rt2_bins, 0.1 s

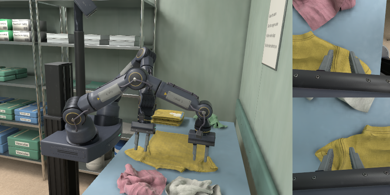R 646 -161 901, 0 0 -100, -100 1 0, 36. L 371 -155 901, 0 -37 -93, -100 1 0, 36. Base. Camera 664 -1173 1409, -25 94 -24, 96 27 3

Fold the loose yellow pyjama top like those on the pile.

0 129 129 132 128 127 126 171 129 132 134 131 128 128 171 128 128 128
